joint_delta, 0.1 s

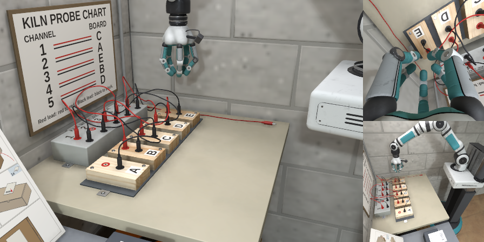R joints 9 38 87 0 55 -28, 654 -92 186, 0 0 -100, 95 33 0, 34, tips 0 -25 146, 24 -8 146, 15 20 147, -15 20 147, -24 -8 147. Torso joints 767. Base. Camera 34 858 468, 50 -78 -38, -84 -54 0

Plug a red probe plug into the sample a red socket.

R499546509497444503499t500500500i500500500m500501501r500500500l499500500 B500500500
